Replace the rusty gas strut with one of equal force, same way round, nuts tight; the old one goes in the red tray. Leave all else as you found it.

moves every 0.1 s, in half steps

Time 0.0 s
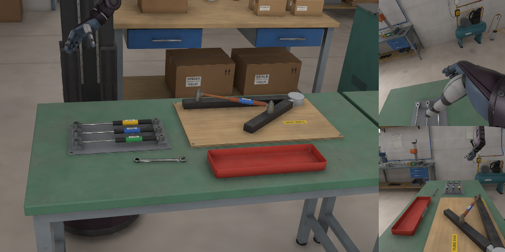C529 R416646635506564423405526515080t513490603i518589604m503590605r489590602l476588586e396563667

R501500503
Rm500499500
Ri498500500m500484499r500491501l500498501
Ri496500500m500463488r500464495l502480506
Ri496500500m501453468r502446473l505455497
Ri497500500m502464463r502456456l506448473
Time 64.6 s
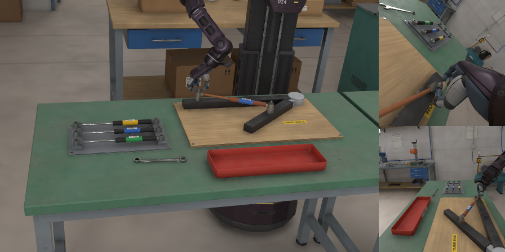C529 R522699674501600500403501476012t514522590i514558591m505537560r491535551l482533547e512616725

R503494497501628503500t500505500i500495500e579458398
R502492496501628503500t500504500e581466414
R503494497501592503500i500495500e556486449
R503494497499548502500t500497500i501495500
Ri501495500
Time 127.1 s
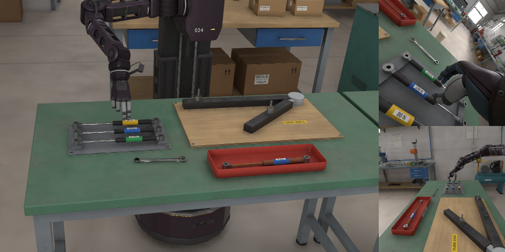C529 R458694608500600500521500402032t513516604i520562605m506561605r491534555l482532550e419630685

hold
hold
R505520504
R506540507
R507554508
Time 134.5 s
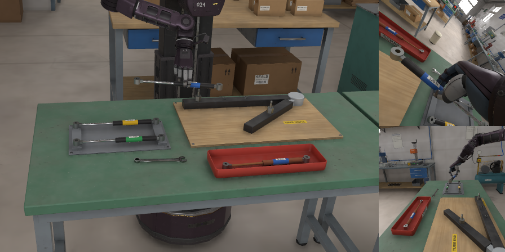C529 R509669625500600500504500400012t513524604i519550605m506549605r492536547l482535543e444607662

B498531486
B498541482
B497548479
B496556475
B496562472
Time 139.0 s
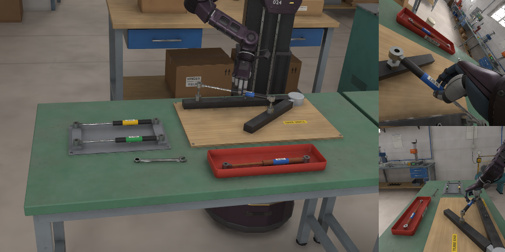C529 R563691662497600501475501403012t513524604i520549605m505549605r492536547l482535543e515618713

R501500498500502500500i498493497
hold
R503498499500502500500
hold
hold
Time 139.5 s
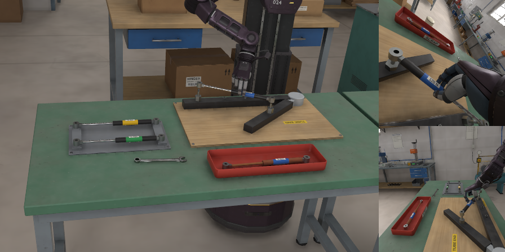C529 R563691662497600501473501404012t512524604i519549605m505549605r492536547l482535543e516619712

hold
R503504503499500502500
R503510503
R501512503498498499500i499495498
R501510503499498497500
R499506502499498497500
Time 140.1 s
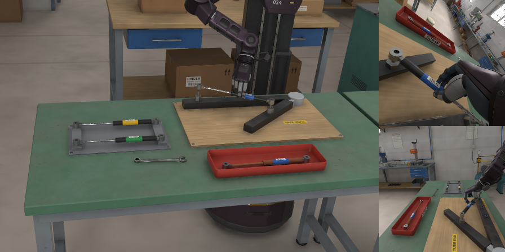C529 R563694662498600501474500403012t512524604i519549605m505549605r492536547l482535543e516620713

R500500500
R501498498500496500500
R501498498500496500500
hold
R502498501498500499500
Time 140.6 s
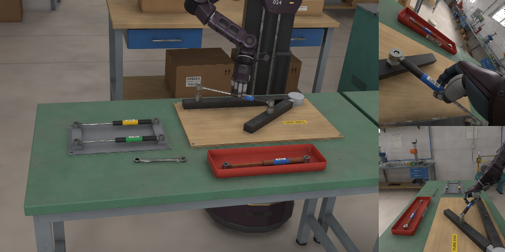C529 R563694661498600501477500403012t512524604i519549605m505549605r492536547l482535543e516620713

hold
hold
R502494501501498498500
R502490501
R502494501499498497500
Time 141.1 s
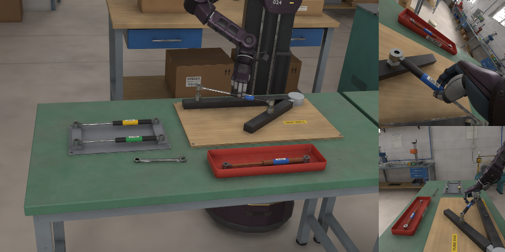C529 R563694661499600501477500403012t512524604i519549605m505549605r492536547l482535543e515620713

R501500503498500495500
R500504504
R500500504500502500500
R504498506500504500500
R504498506500504500500
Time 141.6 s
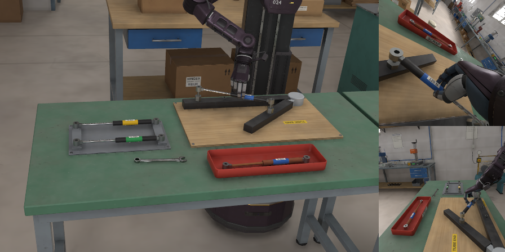C529 R563694661501600500476500403012t512524604i519549605m505549605r492536547l482535543e515620714

hold
R501500503
Rm500491495
hold
hold
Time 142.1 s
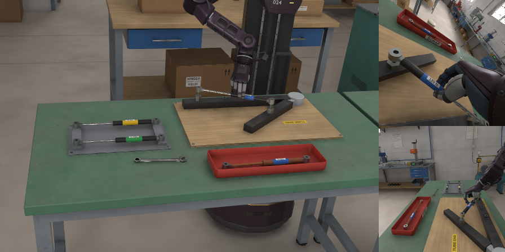C529 R563694662502600500475500403012t512524604i519549605m506549604r492536547l482535543e515620714

R501504503498500499500
R501510503499500497500
R501514503
R501516503
R503514503
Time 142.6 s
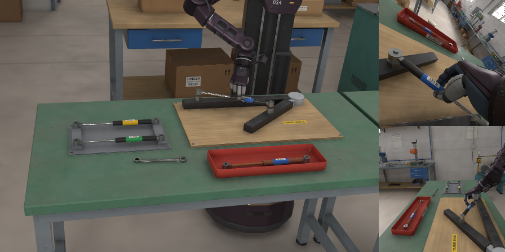C529 R563697662503600500475500403012t512524604i519549604m506549604r492536547l482535543e515622714

R503512503
R503508503
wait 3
Rt501507498i500497499m499496498
Rt500499500i500499500m500499500
Rt500498500i500502500m500502500
Rt500496500i500504500m501504500
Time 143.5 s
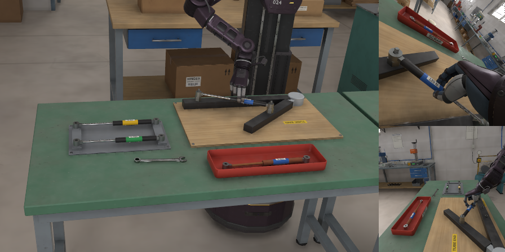C529 R563699662503600499475500403015t512523604i519550605m506550605r492536547l482535543e515623714

Rt500491500i500511500m500512500r500500501l500500501
R502500501t500493500i500511500m499513500r500497503l501498504
Rt500496500m499508500r500499504l500499503
Rr500498504l500498504
Ri501501501m500500501r500500505l500499503
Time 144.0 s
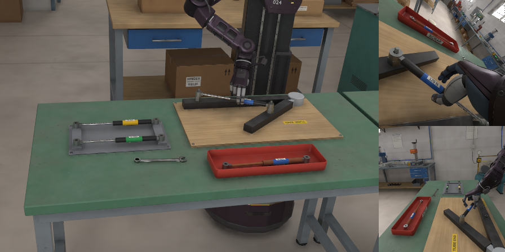C529 R563699662503600500475500403034t512515604i519562605m506563604r492534551l482534547e516623714

hold
R502488501499500502500
R502468501501500503500m499500500r500500502l501500501
R502452501500500504500
R504448502e493468497
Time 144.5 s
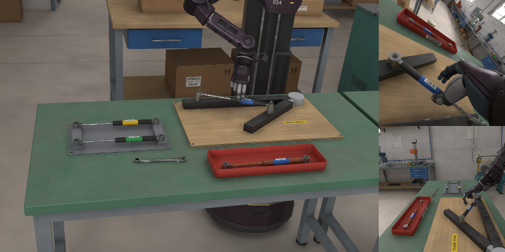C529 R563694662501600500475500403034t512515604i520563606m505563605r492534555l482533549e515620714

R503462503501500503500l500500501
hold
R502494501
hold
hold
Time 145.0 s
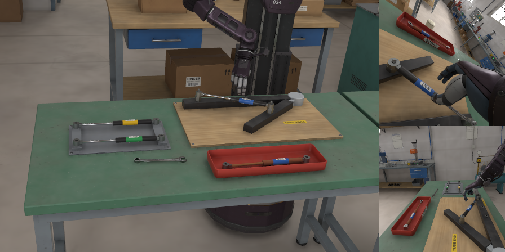C529 R563689662500600500475500403034t512515604i520563606m505563605r492534556l482533550e514617714

hold
Rt500498501i499504501m500496498
Rt500490501i497513501m499486490
Rt500481501i496520500m499475473
Rt501478498i496521497m500479465
Rt500483498i495514497m501489470
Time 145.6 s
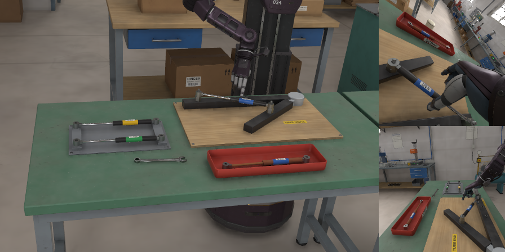C529 R563689662500600500475500403053t513496605i516585606m504537574r492534556l482533550e514617714

Rt500491498m501498487
Rm501499495
Rm500500497
Rt500505501i499495501
R500500504500502500500t501510499i500489495
R498500505500504500500t500512495i500488492m500500499
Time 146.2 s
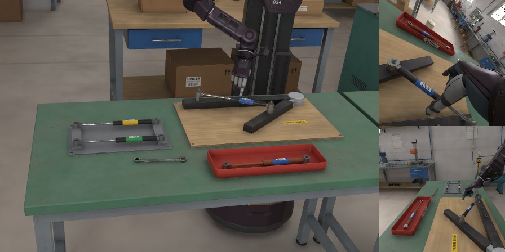C529 R563689662500600500475500403052t513495604i512581606m505537563r492534556l482533550e514617714

R493500510500508500500t500513488i500491488
R491500516500510500500t500511488i501491490
R486500520499514502500t501511491i501490494
R483500523499516502500t501511496i501489497
R479500526500518500500t501509499i501494499
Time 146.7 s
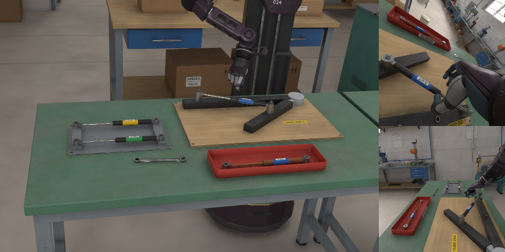C529 R560689665500600500466500406024t514514591i514564592m505537563r492534556l482533550e512617715

R479502528500518500500t500504500i500495500
R478504529500520500500t500501500i501495500
R478506529500520500500i500496500e491496509
R478508529500520500500t500501500e494488504
R477508527500520500500t500504500e497488501
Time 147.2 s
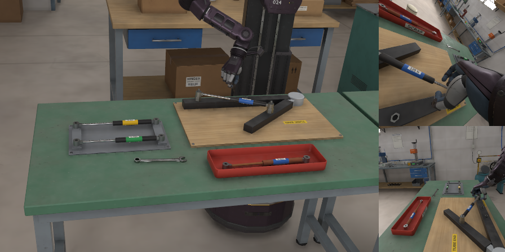C529 R554691672500600500451500413016t514518591i514557592m505537562r492534556l482533550e510617718

R479510526500520500500t500501499i500498499e498488499
R480512524502518501500t500504498i501495498m500500498r500500498l500500498e498490499
R484512521502516501500t500500499i500499500m500501500r499500500l500500499e501494498
R487514518500512500500t500504499i500497499m500500499r500500499e500498500
R492514514500508500500t500500501i499503501m500500501r500500501l500500501
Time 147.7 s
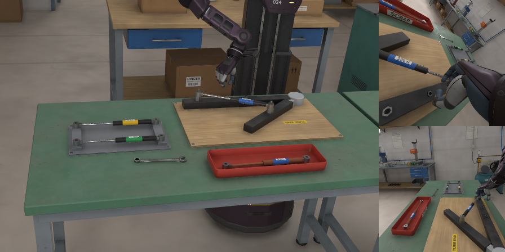C529 R549694678500600500438500421011t514522590i515554591m505537562r492534555l482533549e510615718

R494514508500506500500
R498510505
Ri500501500
hold
hold
